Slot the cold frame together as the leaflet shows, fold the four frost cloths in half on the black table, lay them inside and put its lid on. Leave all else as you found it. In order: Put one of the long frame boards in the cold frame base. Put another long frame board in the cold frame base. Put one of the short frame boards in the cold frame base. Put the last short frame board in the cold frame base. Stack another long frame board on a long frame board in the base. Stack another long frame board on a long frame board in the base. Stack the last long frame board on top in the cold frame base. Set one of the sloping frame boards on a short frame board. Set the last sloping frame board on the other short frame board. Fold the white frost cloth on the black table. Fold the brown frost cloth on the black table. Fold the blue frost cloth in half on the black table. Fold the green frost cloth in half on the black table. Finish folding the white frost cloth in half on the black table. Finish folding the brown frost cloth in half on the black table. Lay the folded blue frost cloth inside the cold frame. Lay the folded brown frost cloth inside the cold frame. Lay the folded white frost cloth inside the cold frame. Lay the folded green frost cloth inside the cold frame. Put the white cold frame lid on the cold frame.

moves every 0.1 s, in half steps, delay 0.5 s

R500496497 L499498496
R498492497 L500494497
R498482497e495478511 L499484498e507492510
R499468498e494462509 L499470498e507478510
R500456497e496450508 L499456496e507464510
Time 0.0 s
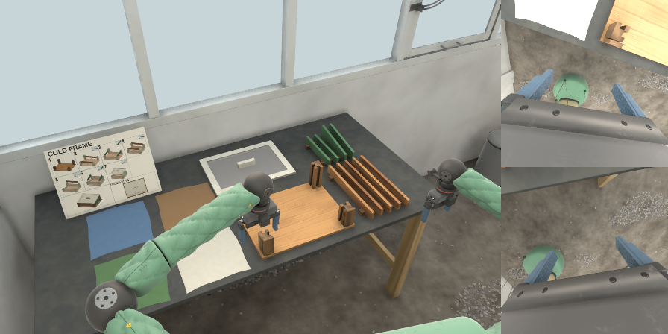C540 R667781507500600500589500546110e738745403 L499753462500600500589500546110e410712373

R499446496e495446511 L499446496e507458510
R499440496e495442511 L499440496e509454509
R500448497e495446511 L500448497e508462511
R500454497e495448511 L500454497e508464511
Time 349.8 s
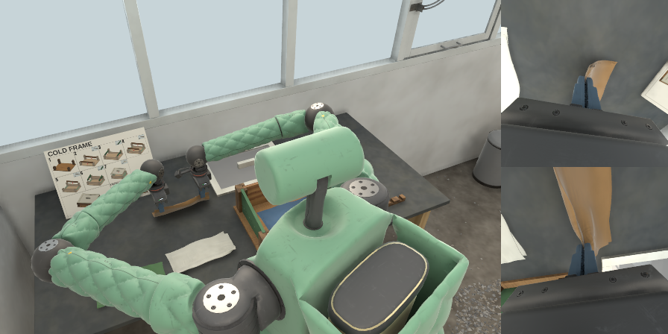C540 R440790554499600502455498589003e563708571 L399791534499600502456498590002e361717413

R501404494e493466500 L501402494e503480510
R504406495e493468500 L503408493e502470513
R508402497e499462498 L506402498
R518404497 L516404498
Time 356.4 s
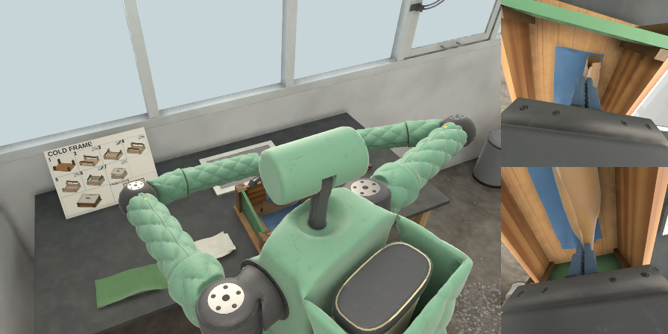C540 R554786550499600502462498592003e674699526 L512786533499600502462498592002e405716466

R512524472503500500500 L512524472503500500500
R508522474 L510524473503500500500
R508522477 L508522477
R509522479503500500500 L509520479
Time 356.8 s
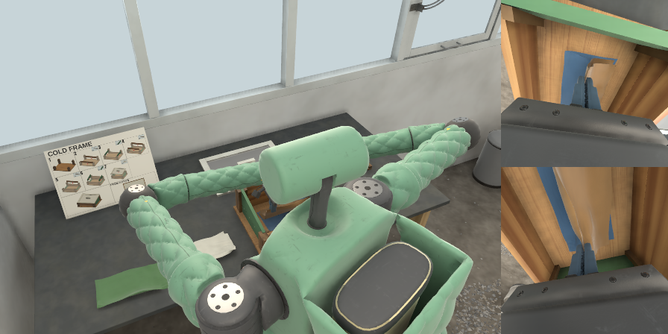C540 R556792544498600504462496592003e676700523 L514792527499600504462496592002e405719465

R508518480 L506518481501500502500
R505514484 L505516484
R505508489 L503508488
hold
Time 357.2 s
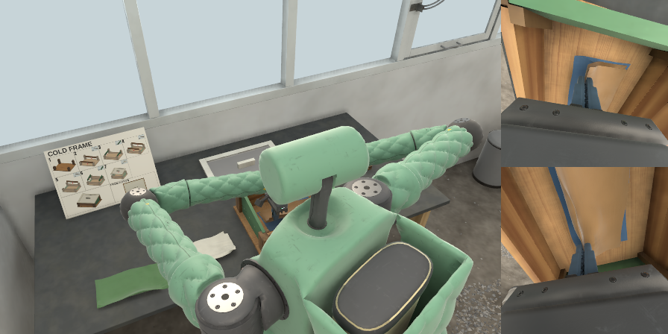C540 R558798539498600505462494592003e677700522 L517798521498600506462494592002e405722465

hold
hold
R498496497500500500511 L499496498502500499511
R499494498500500500517 L499496498502500499517
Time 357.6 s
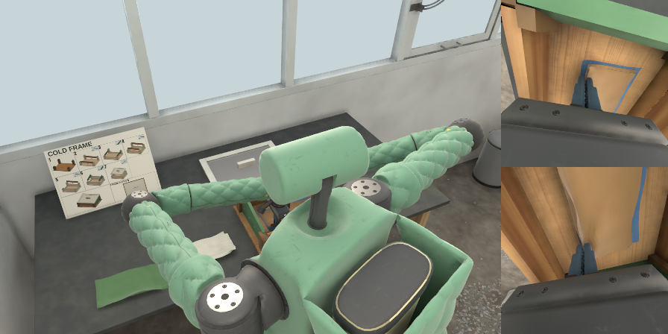C540 R560802535498600506462493592003e677700522 L518802518497600506462493592002e406724465

L500494497
R500494497
hold
R500494497500500500503 L500494497500500500503
R499484496 L500484497497500500500
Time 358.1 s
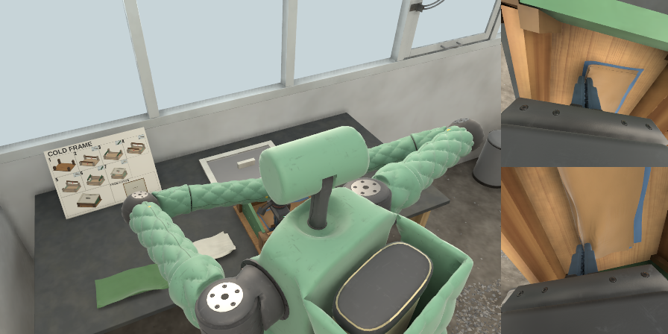C540 R560802535498600506462493592003e677700522 L518802518498600507462493592012e405724465

R501472494496500498505 L501472494496500498505
R503460493493500497500 L501462492494500499500
R503456490493500497500 L501456492493500497500
R501460492495500496500 L503458493493500497500
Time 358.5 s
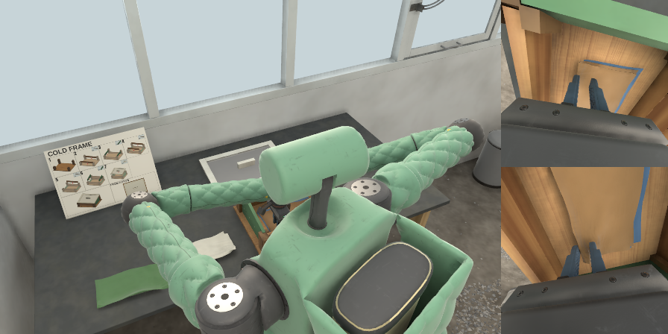C540 R560802535498600506462493592022e678700522 L518802518498600507462493592022e405724465

R501468494495500496500 L501466494496500498500
R499480496 L501482494497500500500
R500492497498500501503 L499492496499500498503
R500498497500500500500
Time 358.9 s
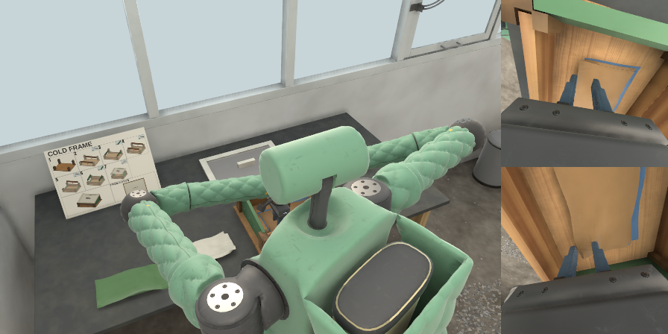C540 R560796535499600503462497592028e679699519 L518796517499600503462497592027e405721465

L500498497500500500500
hold
hold
hold
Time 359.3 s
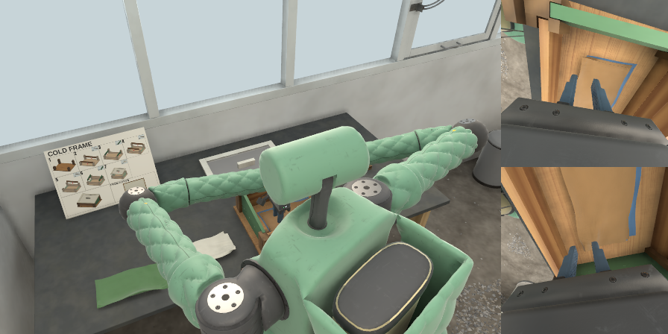C540 R560791534500600500462500592028e680699519 L519791517500600500462500592027e404719465

R497486502 L495486504
R491474509 L490472510500500500503
R484456519 L484456519
R479444525500500500504 L480444524500500500504
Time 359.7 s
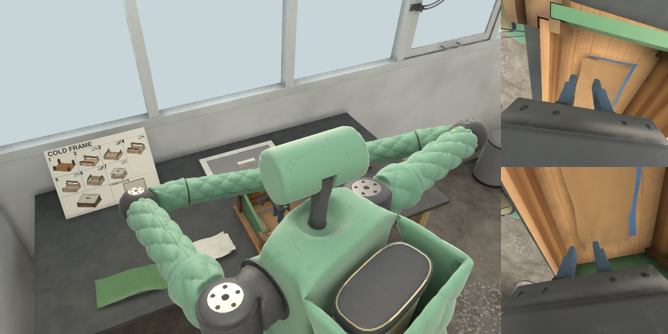C540 R560791534500600500462500592031e680699519 L519791517500600500462500592030e405719465

R475434530 L475434530
R469430532500500500505 L470430534
R456434524 L456434524
R439440515 L439440515
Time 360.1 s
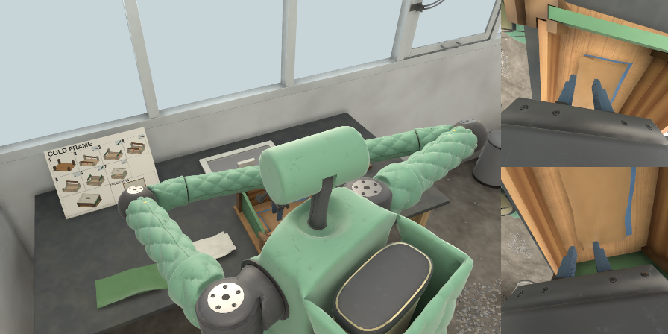C540 R559786536500600500462500592031e679699520 L517787519500600500462500592033e404717465

R418460495503498500500 L416462494
R403482479 L405482478503498500500
R399494469 L399494467
R399496467 L400496464
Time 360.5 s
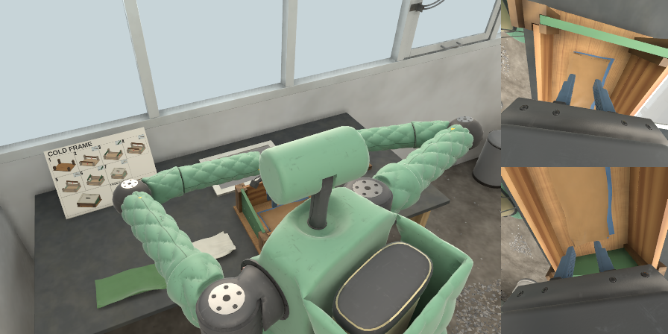C540 R554775542500600500462500592036e677699523 L512775525500600500462500592034e402711464

R402498460501498502500e391496579 L404498459
R407498454e390494570 L409500452501498502500
R411496448e388498564 L411498446
R415500441e386504558 L415498441
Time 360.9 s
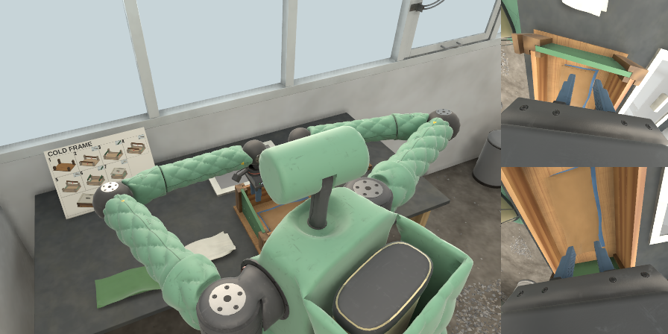C540 R534769541500600501461499592036e658700541 L492769523500600501461499592034e387705452

R415500433501498502500e381502554 L416500432
R418500428 L422500426501498502500
R424500426 L426500425
R428500424501498502500 L428500424
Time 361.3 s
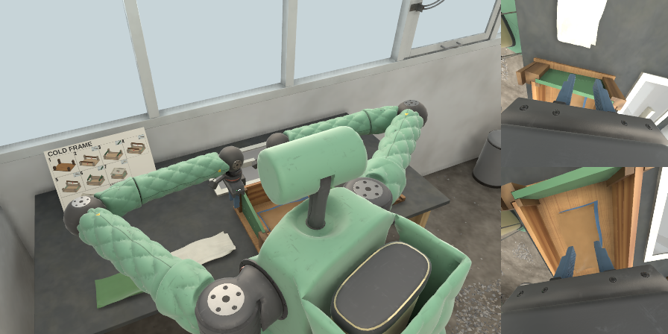C540 R514769532500600501460499592036e637699556 L472769514500600502460498592034e373704436

R425500423e371508529 L427500422
R428502424e369508523 L429502423500498500500e463500398
R432518426e373516515 L433518425e467502400
R440536430500498500500e384530507 L441538432e474516410
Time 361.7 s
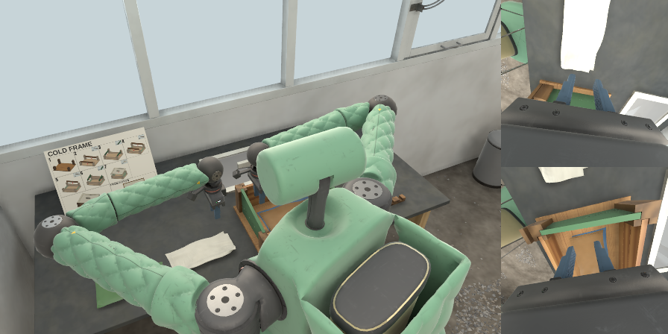C540 R497769519500600502460498592036e612700566 L455769500499600503459497591034e361704417

R455562441e405544502 L455562441
R469576451e426554497 L468576452501500502500
R481584460501500502500e445558495 L479584461
R485578469e455554493 L485578469
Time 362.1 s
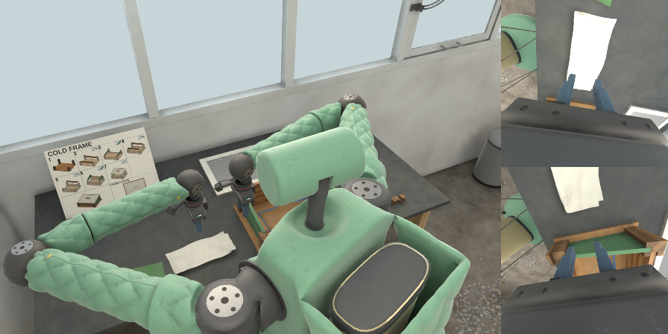C540 R481771503499600503459497591036e585701571 L440771485499600503458497591034e352704395

R490568475e468546493 L488568477
R493560480 L492560481
R495550486 L493550487
R496544491 L497544490
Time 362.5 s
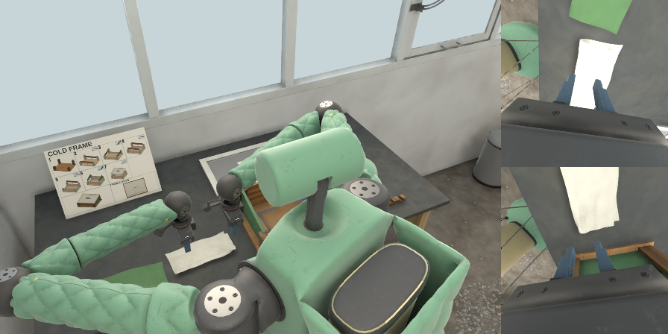C540 R474784494499600503458497591036e571708571 L432784476499600503458496591034e350709384

R497536492 L497536492
R498526494 L498526494
R500514497 L500512497
hold
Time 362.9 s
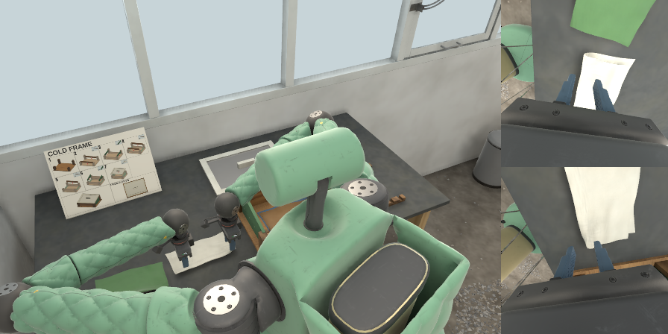C540 R471800489499600503458496591036e563720570 L430800471499600503458496591034e349718377

R502498499
hold
hold
hold
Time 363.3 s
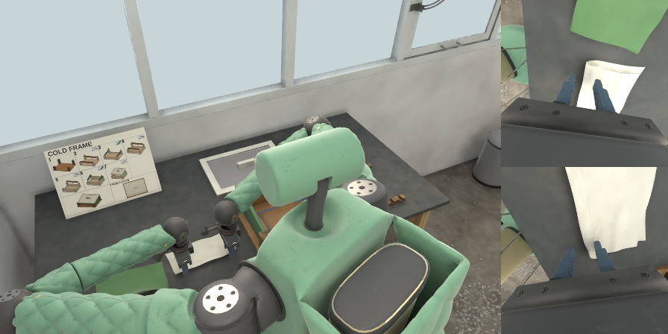C540 R470806488499600503458496591036e561724569 L429806470499600503458496591034e350721376

L502498499
R503498500 L503498500
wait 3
R502506499 L502506499
R502514499 L502514499
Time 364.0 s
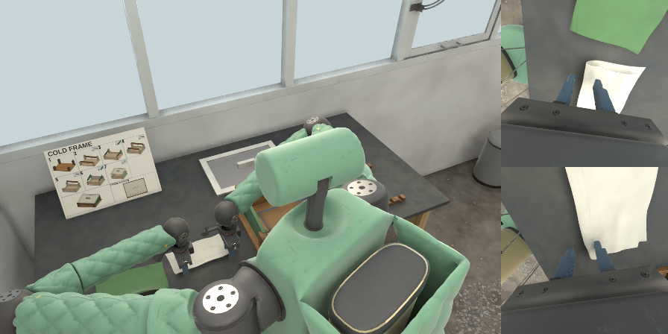C540 R470806488499600503458496591036e562724569 L429806470499600503458496591034e350721376

R502518499 L502518499
R502516499 L502518499
R502514499 L502514499
R500508497 L502508499
R500504497
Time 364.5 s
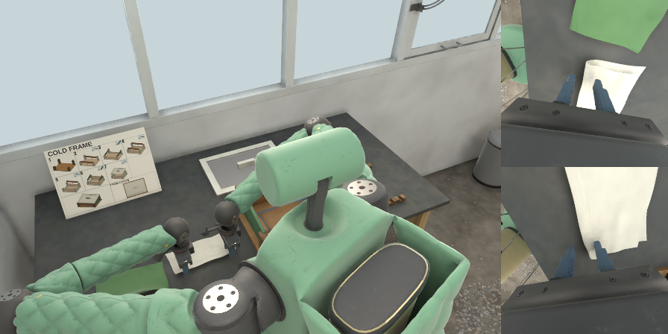C540 R471806488499600503458496591036e562724569 L429806470499600503458496591034e350722376

L502500499
hold
hold
hold
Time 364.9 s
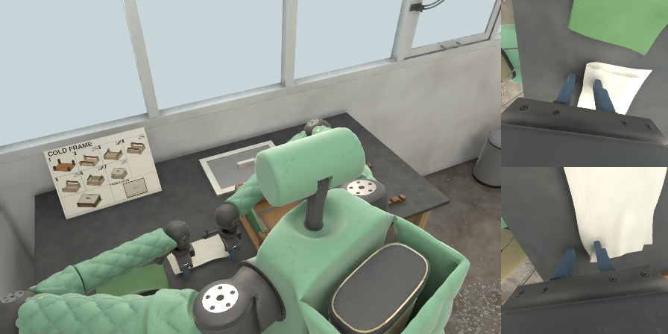C540 R471811488499600503458496591036e562727568 L429811470499600503458496591034e350724376

R500500503500500500497 L500500500
R497500510501500502494e498492501 L500500503503500500496
R497500512504500502500 L498500504
R495500511504500502494 L498500504504500502490
R494500512504500502500 L497500507504500502500
R495500511504500502494 L497500507504500502494
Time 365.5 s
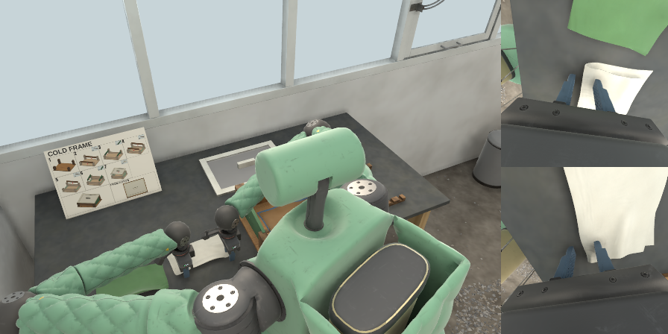C540 R470811488499600504458496591036e562727568 L429811470498600504458496591034e350724376

R497500510 L499500508
R497500507503500500500 L499500506503500500500
R497500507 Le502500506
R498500504501500502500
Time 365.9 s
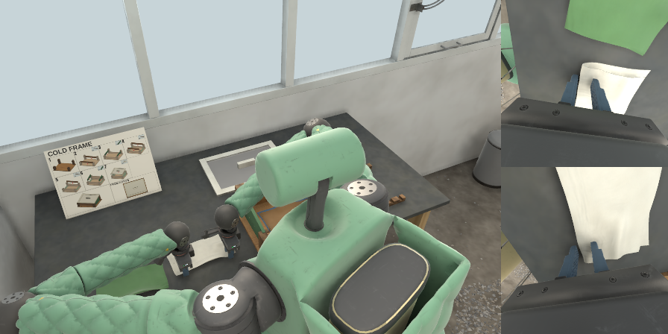C540 R470811490498600506458494591023e561725569 L429811471498600505458494591024e350724376

R500500503 L500500503501498502497
L500500503501498502509
hold
L502500499
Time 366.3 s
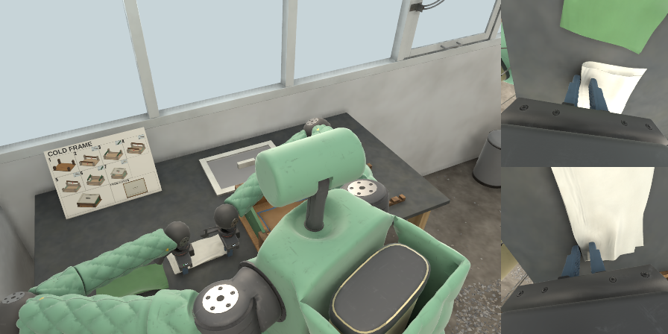C540 R469811492497600508458492590018e561725569 L428811472497600508459492591019e350724376

hold
R501500502501500502492 L502500499500500500493
R500500503 L500500500
R499500506500500500491 L500500503500500500491
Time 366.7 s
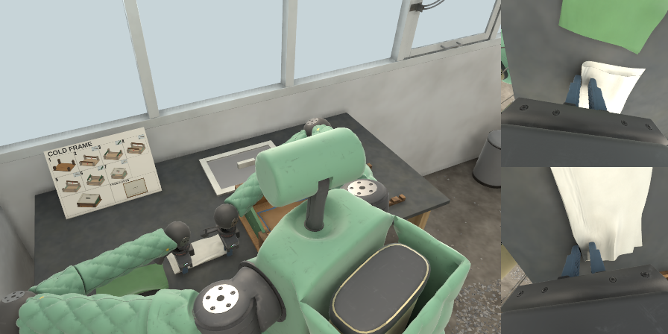C540 R469811492497600508458492590018e562725569 L428811473496600508458491590016e350724377

R497498510 L497500507500500500494
R495498511500500500494 L497500510
R496500508501500502494
R500500503501500502495
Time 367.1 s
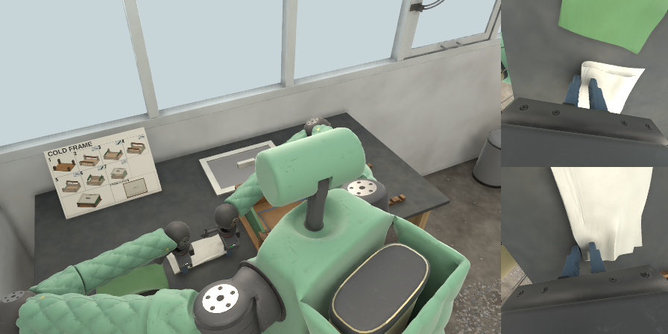C540 R469811492496600508458492590017e562725569 L428811473496600508458491590013e350724377

hold
hold
R502498499 L498496501
R502496499 L500494503
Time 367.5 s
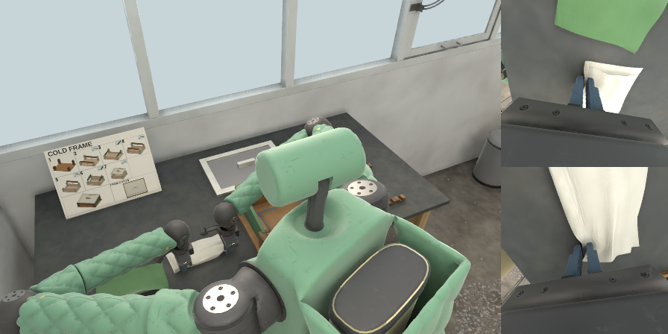C540 R468811494496600508458492590009e562724569 L427811474497600508458492590007e351724377

R500490497 L500490503
R500484497499500498500 L500484503
R502476499 L500474503499500498495
R501468502496500498500 L501466502496500498500
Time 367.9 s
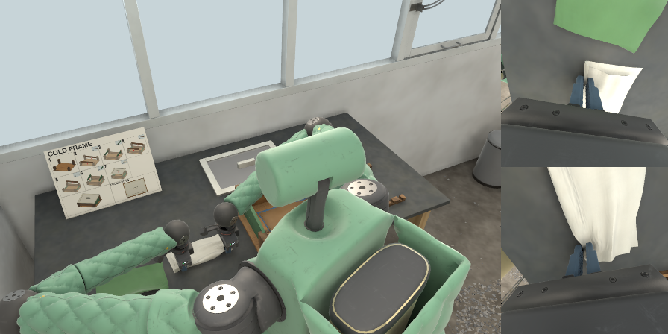C540 R468810494496600508458491590008e562724569 L427811474497600508458492590006e351724377

R500458503496500498500 L501458502496502498500
R500454503496500498500 L500454503496502498500e498474511
R499448506496500498500 L497448507496500498500e497466512
R496442508496500498500 L497442510494500499500e496466515
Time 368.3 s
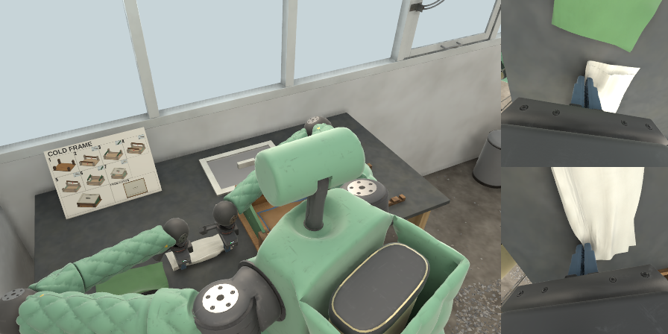C540 R468808494497600507458492590003e562723569 L427808475497600507458492590004e350723378

R494436509496500498500 L497438510494500499500
R496436508496500498500e504464505 L496436508496500498500
R497436507496500498500e506462505 L497434507496500498500
R498432504496500498500e505466504 L498432504
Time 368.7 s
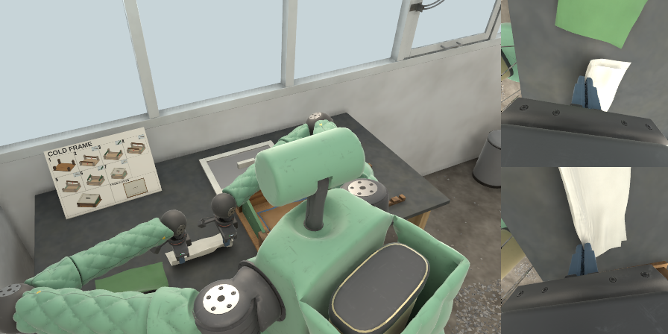C540 R468799495498600504458496591003e564718570 L426799476499600504458495591002e349717379

R500432503e505468504 L500432503
R500436500e502470503 L500436500499500498500
R502448499 L500446500
R500464497 L502462499
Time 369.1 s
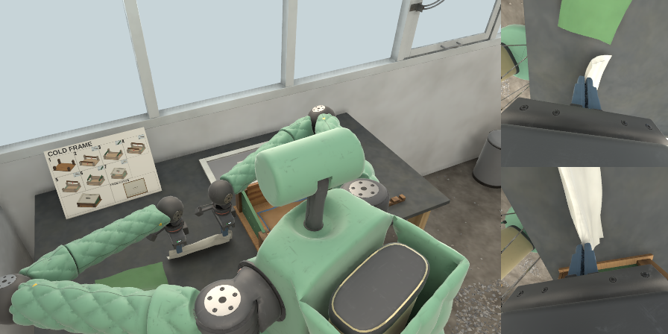C540 R466786497500600501458499591003e565710571 L425786478500600501458499591002e349710380

R502482499 L502482499
hold
R502498499
R500498497
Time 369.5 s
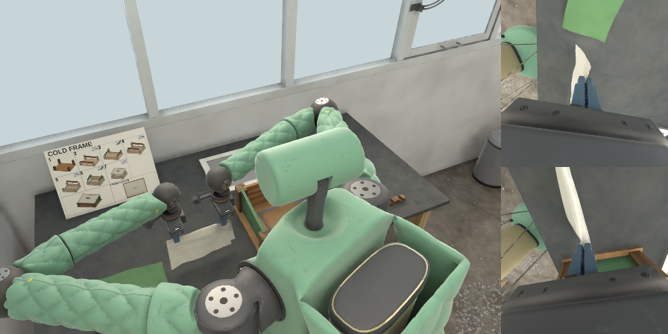C540 R466773498500600500458500591003e566703572 L425773479500600500458500591002e348703380

hold
hold
hold
R500498497 L502498496
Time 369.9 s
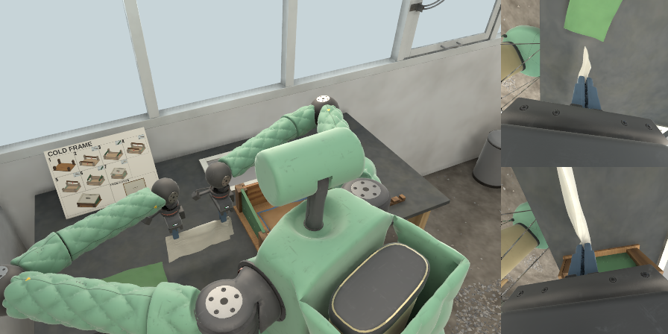C540 R466771498500600500458500591003e567702572 L425771479501600500458500591002e348702380

hold
hold
hold
hold
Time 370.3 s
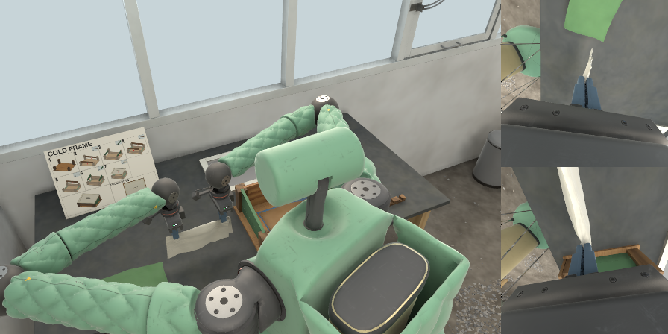C540 R466771498500600500458500591003e566702572 L425771479500600500458500591002e348702380

hold
hold
hold
hold
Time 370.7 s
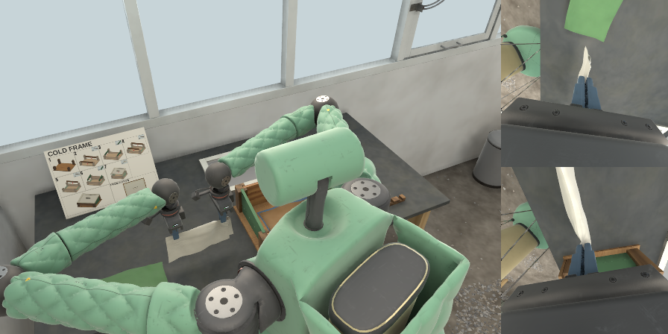C540 R466771498500600500458500591003e566702572 L425771479501600500458500591002e348702380

hold
hold
hold
hold
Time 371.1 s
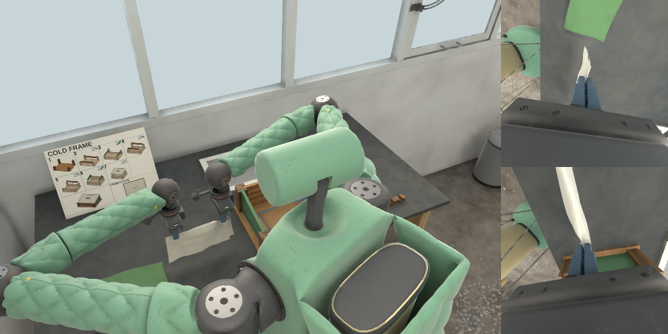C540 R466771498500600500458500591003e566702572 L425771479500600500458500591002e348702380

hold
hold
hold
hold
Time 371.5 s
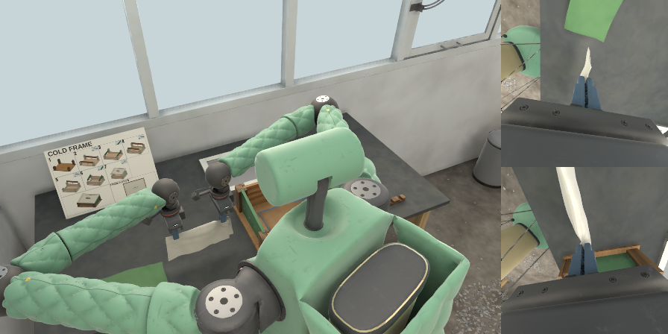C540 R466771498500600500458500591003e566702572 L425771479500600500458500591002e348702380

hold
hold
hold
hold
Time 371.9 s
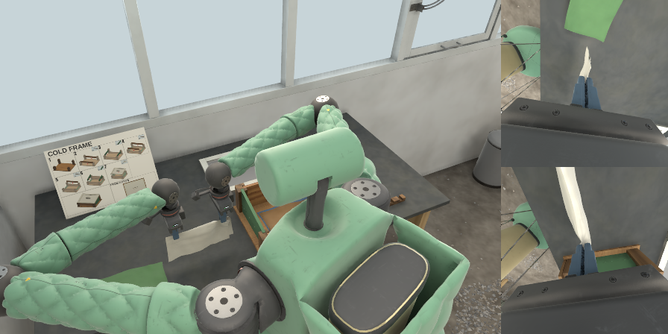C540 R466771498500600500458500591003e566702572 L425771479500600500458500591002e348702380

hold
hold
hold
R500484500 L501484502
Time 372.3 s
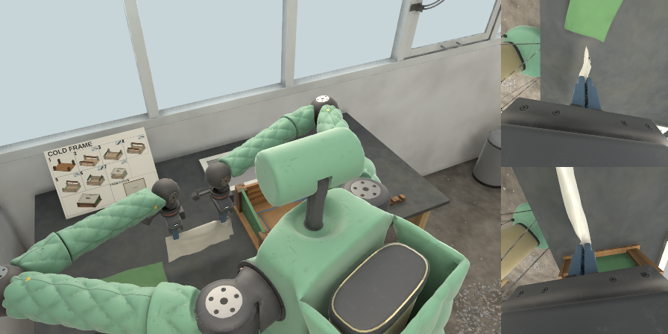C540 R466771498500600500458500591003e566702572 L425771479500600500458500591002e348702380

R500468503 L500468503
R498446504 L497446507
R496428508 L496428508
R495414511e504456499 L495414511
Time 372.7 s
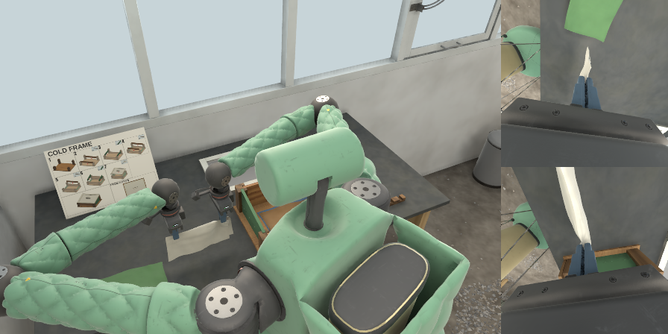C540 R466771498500600500458500591003e566702572 L425771479500600500458500591002e348702380

R501410514e510452497 L501408514e504456519
R515414524e533460501 L516414525
R534422537e556466499 L533422538
R556450546 L556452546
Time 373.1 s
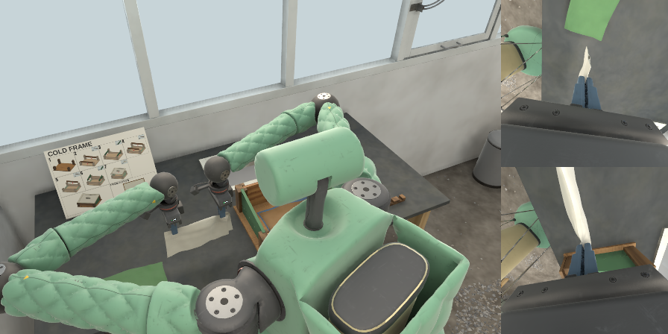C540 R465762499500600500458500591003e567698572 L424762480500600500458500591002e348698380

R569474551500502500500 L570472553
R577488555 L578488557
R579494551 L579496554500502500500
R579496551e608510481 L577498553
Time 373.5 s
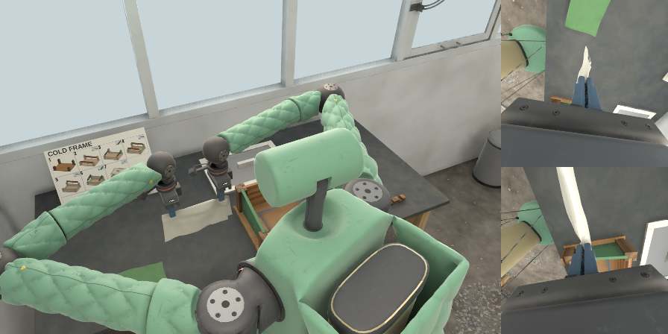C540 R468745504500600500458500591003e574688571 L427745485501600500458500591002e350688386

R578498550e607508477 L576498551e540498592
R578496550502502499500 L576496551
R577496548 L576496551
R576498551500502500500 L577498553500502500500
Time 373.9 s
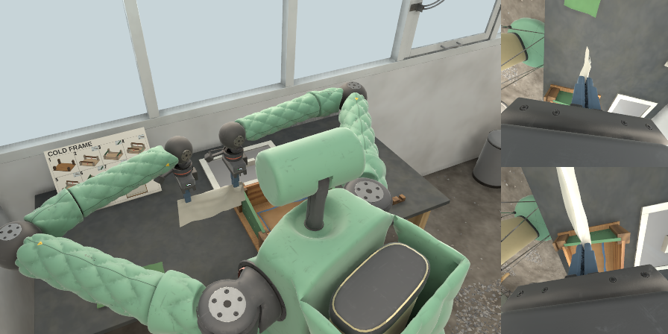C540 R483741515500600500459500591003e596689569 L442741497500600500459500591002e356686405

R576498551 L576498551
R576496551 L575498549
R575496549 L575498552
R576496551502502499500 L575496552502502499500
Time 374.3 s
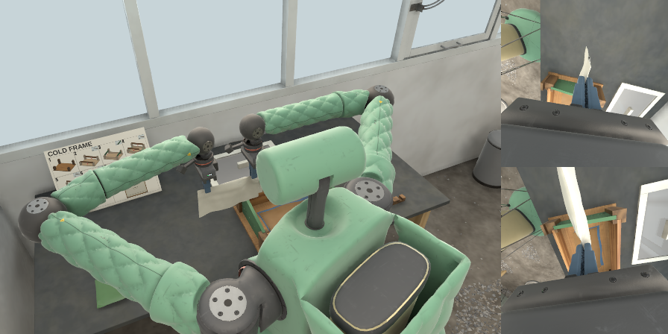C540 R500741526500600500459500591003e620690563 L458741508500600500459500591002e365685424

R578496550 L577496553e564500575
R578496550 L576496551
R576496551 L576496551
R577496553500502500500 L577498553
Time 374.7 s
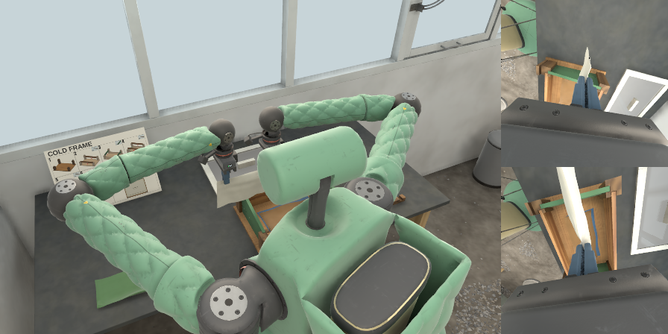C540 R516741537499600500460500592003e640693553 L474741520500600499460501592002e376685440

R576498551 L577500553503502500500
R570510546 L568510547
R560524538 L558522539
R539542523 L539540526
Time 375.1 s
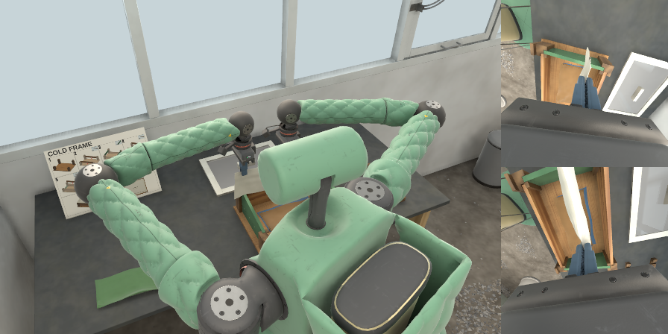C540 R532741548500600500460500592003e657696542 L490741531500600499461501592002e390684454

R517552510502502499500 L518554512
R504560502 L506560501
R499558498 L500558497
R499558496 L500558497
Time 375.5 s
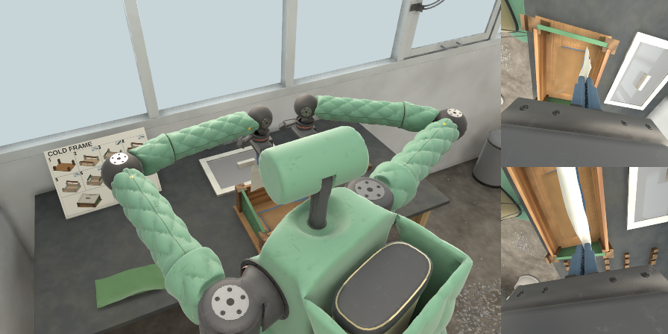C540 R547744558500600500461500592003e670697531 L505744541500600500461500592002e403685466

R502558496 L502558496
R502556496 L502558496
R502558496 L500558497
R499554496 L499554496
